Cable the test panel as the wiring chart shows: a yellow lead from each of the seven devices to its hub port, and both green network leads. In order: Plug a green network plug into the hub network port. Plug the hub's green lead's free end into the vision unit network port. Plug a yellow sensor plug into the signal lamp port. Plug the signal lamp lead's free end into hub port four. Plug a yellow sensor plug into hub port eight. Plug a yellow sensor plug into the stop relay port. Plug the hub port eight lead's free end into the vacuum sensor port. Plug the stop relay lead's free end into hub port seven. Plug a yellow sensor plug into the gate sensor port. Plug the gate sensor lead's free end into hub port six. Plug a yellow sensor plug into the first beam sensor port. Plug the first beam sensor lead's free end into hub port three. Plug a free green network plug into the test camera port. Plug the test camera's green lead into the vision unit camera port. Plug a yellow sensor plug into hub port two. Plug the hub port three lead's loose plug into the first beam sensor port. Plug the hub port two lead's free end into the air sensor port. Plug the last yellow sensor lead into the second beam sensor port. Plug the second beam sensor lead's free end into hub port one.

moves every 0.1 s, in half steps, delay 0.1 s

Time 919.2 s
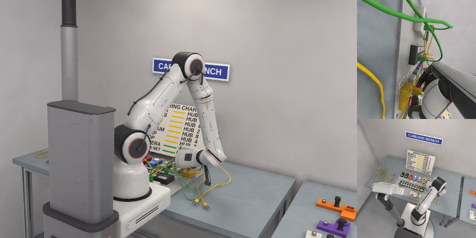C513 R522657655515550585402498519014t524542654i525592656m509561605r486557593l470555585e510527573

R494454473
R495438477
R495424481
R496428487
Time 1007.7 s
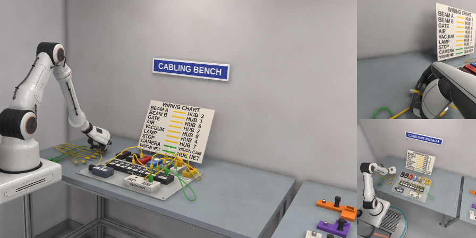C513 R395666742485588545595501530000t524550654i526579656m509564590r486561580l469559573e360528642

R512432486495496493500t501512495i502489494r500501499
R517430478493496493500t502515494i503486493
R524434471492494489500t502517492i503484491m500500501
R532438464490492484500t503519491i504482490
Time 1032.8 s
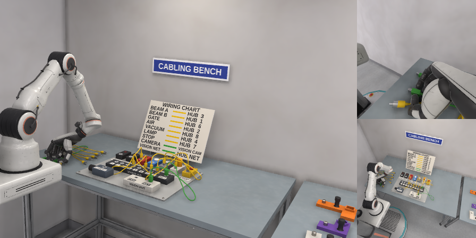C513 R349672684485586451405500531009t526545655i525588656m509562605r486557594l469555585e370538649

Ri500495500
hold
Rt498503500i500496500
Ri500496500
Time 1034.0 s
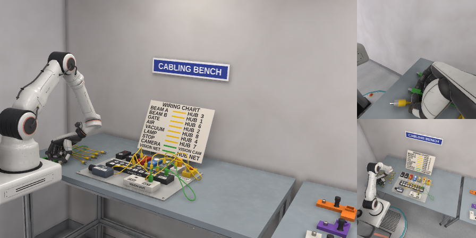C513 R349672683484586451405500531001t526548654i526581656m509561597r486557587l470557578e370538650

Rm500500496r500501496l500501497
hold
R500496498m500501496r499501496l500501497
R500488498
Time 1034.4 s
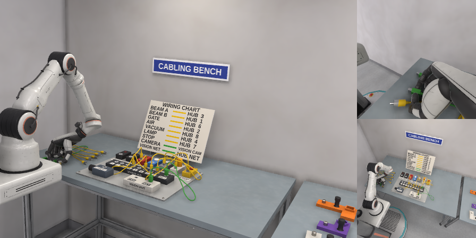C513 R349672683484586451405500531001t526548654i526581656m509561593r486558583l470558575e370538650

R501476496500496500500
R505468497500492500500t500504499i501496498m500502498r500502499l500501499
R512466500500486500500t500503500i500498499m500501500r500502500l501500500
R520468501500476500500i500497499m500500502r500501502l501499501
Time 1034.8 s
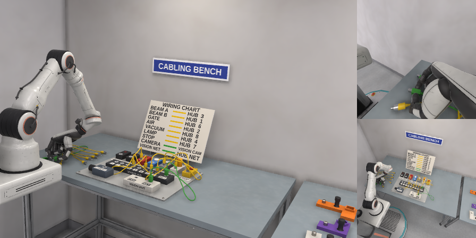C513 R350667683487586451404500527003t525548654i526581656m509563589r486559580l469560573e369536648

R526478500500464502500t500504499l501499502
R532486501498456500500i501495498m500500501r500500501l500500501
R538494502498450500500t500505498m500501499r500501499l500500499
R542496502498444500500i501494497m500501498r500501498
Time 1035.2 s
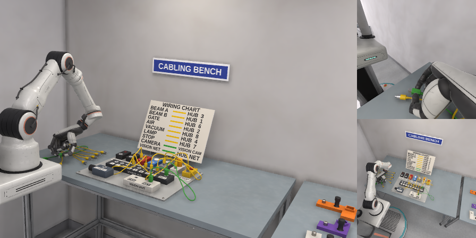C513 R357662684500586449400500499002t524548655i526581657m509563591r486560582l469559574e367537650

R544498500498442500500t501506498r499501498l500500498
R542500500500444498500r499501498l500501499
R538504500500448498500m500500499
R535508499498454498500
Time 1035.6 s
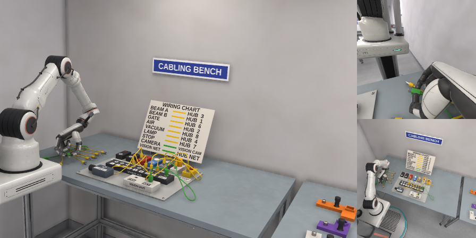C513 R368663685521586454409500459002t525549655i526581657m509564590r485561580l468559572e364543655

R528514500498464498500
R520520499500474500500
R512524498500484500500
R505526497500492498500t500505498
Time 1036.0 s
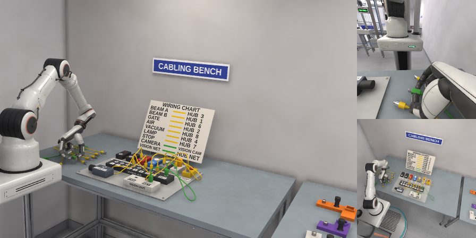C513 R374666685531586459421499438002t525549655i526581657m509564589r485561580l468560572e361546658

R503520496t500504498i501495498
R500512498i501496498m500500501
R500508498t500503499r500500501
Rt500502499i500497498m500499503r500499502l501499502
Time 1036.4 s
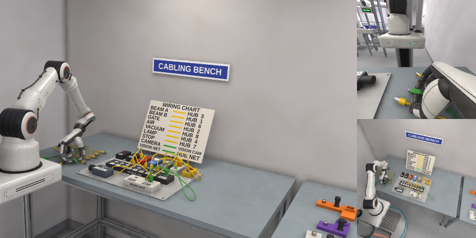C513 R374670685533585460423500437003t524549654i526581657m509564589r485561580l468560572e361549660

R500500498t500503499i500497499m500499504r500499503l502498503
Rr500499503
Rm500500502l501499502
hold
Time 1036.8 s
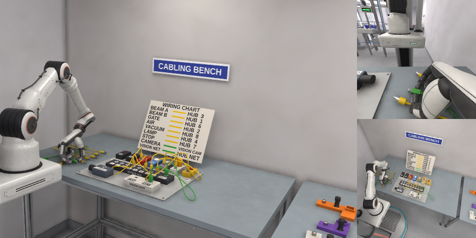C513 R374671685533585460423500437002t524548654i526582657m509563593r486560583l470558575e361549660

hold
Rm500500502r500499501
Rt500500499i500500499m500500503r500499503l501499502
Rt500497500i499506499m500499507r500497505l501497504
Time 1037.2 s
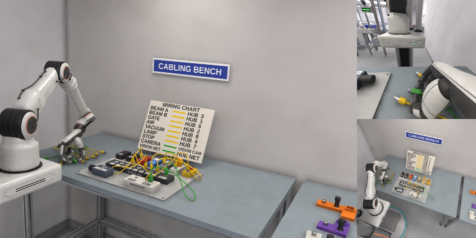C513 R374671685533585460423500437002t524548654i526582657m509562595r486559584l469557576e361549660

Rt500495500i499508499m500500506r500497506l501498508
Rt500495501i499507500m500501505r500498505
Rm500500503r500500503l500501504
Rm500500503r500501502
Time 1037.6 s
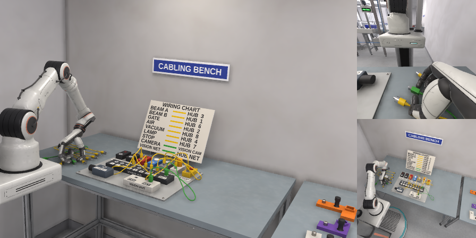C513 R374671685533585460423500437011t524544655i525590656m509563602r486556591l470555584e361549660

Rm500500503r500501502
hold
hold
Rt500500499
hold
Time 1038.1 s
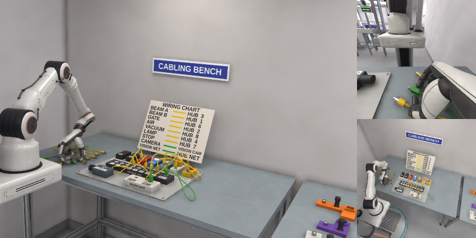C513 R374671685533585460423500437013t524543655i524591657m509562605r486557593l470555585e361549660

hold
hold
R500492498
R500476498
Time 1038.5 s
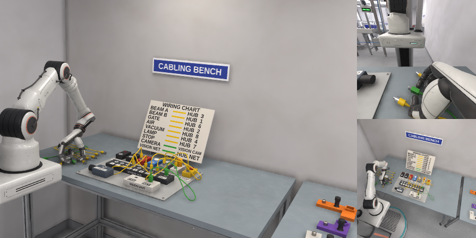C513 R374671685533585460423500437012t524543654i524591657m509562605r486557593l470555585e361549660

R503454496
R507430493
R516414488
R536410477
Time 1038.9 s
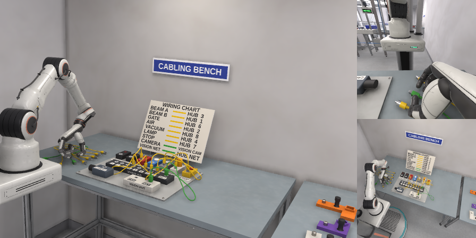C513 R375662685533586460423501436013t524543654i524591657m509562605r486557593l470555585e360543657

R556416466
R571422458
R571432456
R556450464
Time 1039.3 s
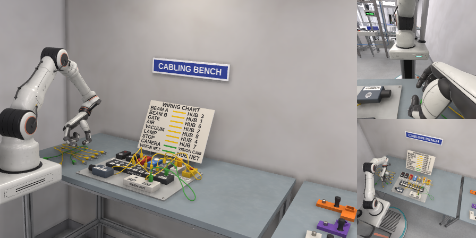C513 R385643679533586461423501436013t524543654i524591657m509562605r486557593l470555585e363532646

R536470477498500500500
R518486488
hold
hold
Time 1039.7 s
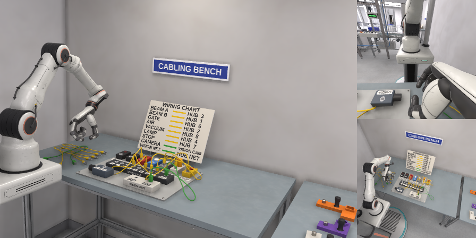C513 R393636674532586461423500437013t524543654i524591657m509562605r486557593l470555585e366528641

R488504500498506500500
R473510502500512500500
R457520506500518500500
R438528509500526500500
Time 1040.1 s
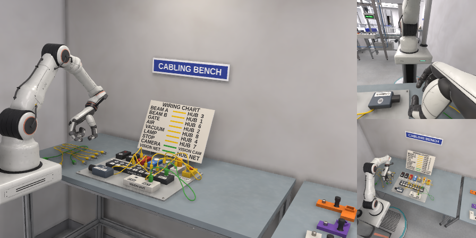C513 R391637674531586459420500440013t524543654i524591657m509562605r486557593l470555585e366529642

R417538512500536500500
R405544514500542500500
R409548513502542502500
R422550509502538502500
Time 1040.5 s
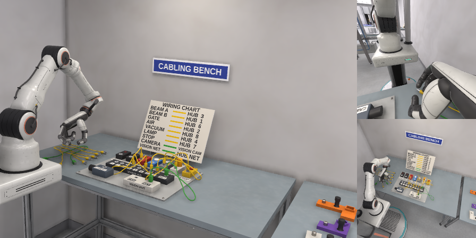C513 R373645677521585452408501461013t524543654i524591657m509562605r486557593l470555585e364532646

R443550502502528502500
R462550498504518503500
R481544495504510501500
R493536491
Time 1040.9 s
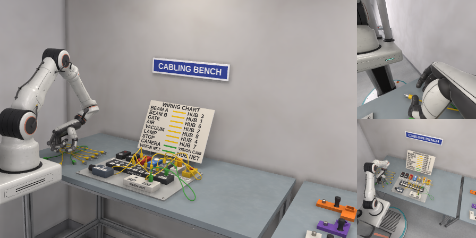C513 R360656679510585448402500481013t524543654i524591657m509562605r486557593l470555585e364535649

R499526490
R503514494
R503506496
hold
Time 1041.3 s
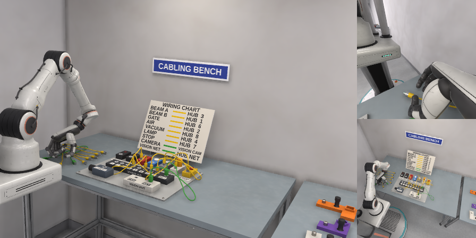C513 R359663677509585449401500483013t524543654i524591657m509562605r486557593l470555585e365537650

hold
hold
R501506490
R502514484500500502500
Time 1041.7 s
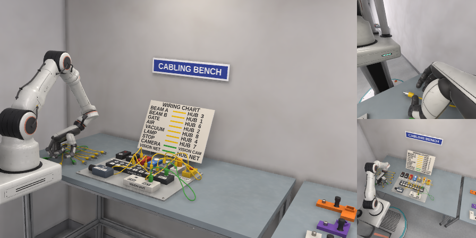C513 R359663677509586449401500483013t524543654i524591657m509562605r486557593l470555585e365537650

R503524476
R504528474502498500500
R503528480502498500500
R499522490
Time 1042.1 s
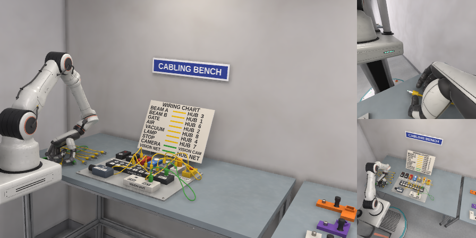C513 R359669673509586449402500482013t524543654i524591657m509562605r486557593l470555585e366538651

R501516496
R500510498
R500506498t500500501
R500506498t499500501
hold
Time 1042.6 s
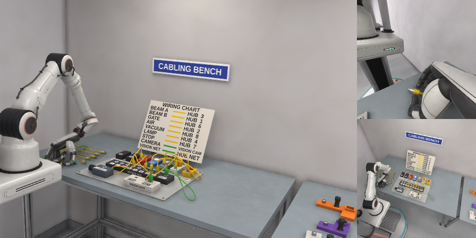C513 R359672672509586450402500482012t525543654i525590656m509562605r486557593l470555585e366540652

hold
Rt499504501i500496501
hold
Ri500496501
Rt498503501i500496501
Ri500496501
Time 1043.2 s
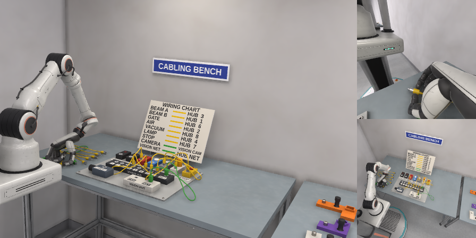C513 R359672673509586450402500482007t526546654i525586656m509562605r486557593l470555585e366540652

Ri500496501
Rt498503500i500496500
Rt498504500i500499500
Rt498500500
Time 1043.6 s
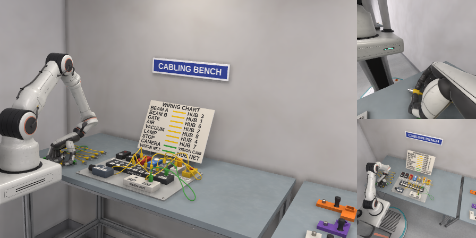C513 R359672673509586450402500482003t526548655i526582656m509562605r486557593l470555585e366539652

Rt499502499i501497499m500500498r500500498l501500498
Rt499504498i501495498m500500495r500500496l501501496
Rr500500496
Rt499505498i501495498m500500495r500500496l501501496
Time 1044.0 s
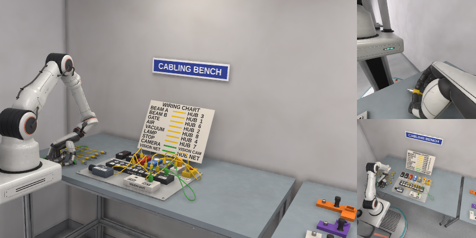C513 R359672673509586450402500482002t526548654i526581656m509562602r486557591l470556583e366540652

Rt499505499m500500496r500500496l501501496
Rm500500496r500501496
Rm500500496r500501496l500501497
Rm500500496r500501496l500501497
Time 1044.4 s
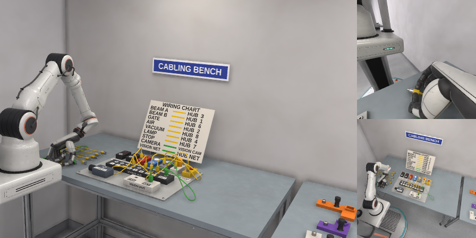C513 R359672673509586450402500482001t526549653i527581656m509562597r486557586l470557578e366540652

R501500496m500500496r500501496l500501497
R501494496m500500496r500501497l500501497
R498484498
R494470499500504500500m500501497r499502498l500501498
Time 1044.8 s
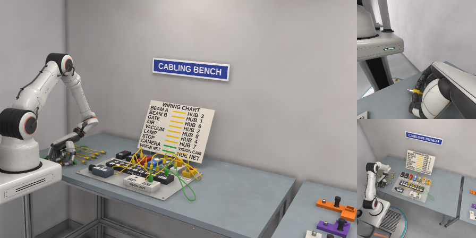C513 R359672673509586450402500482001t525549654i526581656m509563591r486558582l469559574e366539652

R483464506500510500500t500503499i500497499m500501499
R468466511500518500500t500502500m500500502r499501501l501499501
R448472521500530500500m500500503r500500502l501499502
R429480528500540500500t500504499
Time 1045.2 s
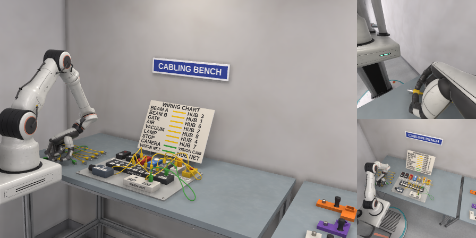C513 R355665674505586449401500489002t525549654i526581656m509563590r486560580l469559573e365535649

R416488534500548502500t501504498
R408494537500554502500
R403496540502558500500t501504498i500496498m500500499r500501499l500500499
R401498540502558500500t501505498m500500498r500501498
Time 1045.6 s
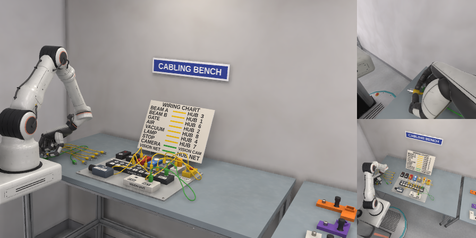C513 R337662682488586450403501523002t525549654i526581656m509563592r486560582l469559574e361531646

R406500537502556500500i501495498l500501498
R416504532504550501500t501506498
R431510526504542503500i501494498m500501499r499501499
R446516520504534503500
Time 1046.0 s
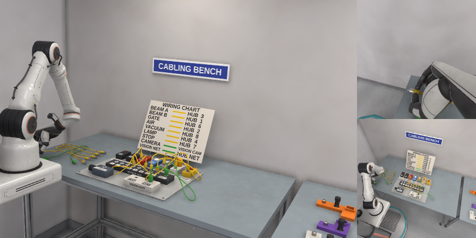C513 R316663691471586458419502559002t526549654i526581656m509563590r486561580l469560573e355526642

R466522513504522501500
R483526504504512501500
R494524499502506500500
R500518498
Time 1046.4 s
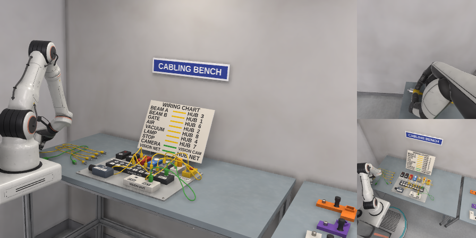C513 R307668695464586464430501572002t526549655i526581657m509564589r485561580l469560572e351527643

R500510498t501504498i501496498
R502506498t500503499i500498499m500499501r500500501l501499501
Rm500499503r500499502l501499502
Rt500503499m500499504r500499503l501498503
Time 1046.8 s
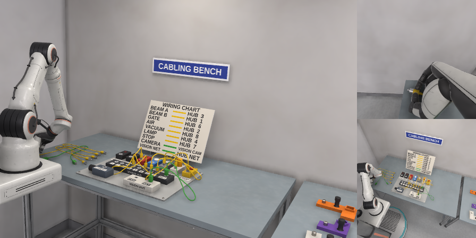C513 R307671695464586465431501573002t526549655i526581657m509564589r485561580l469559573e351528645

R500498498m500499504r500499503
hold
hold
Rt500502499l501500501
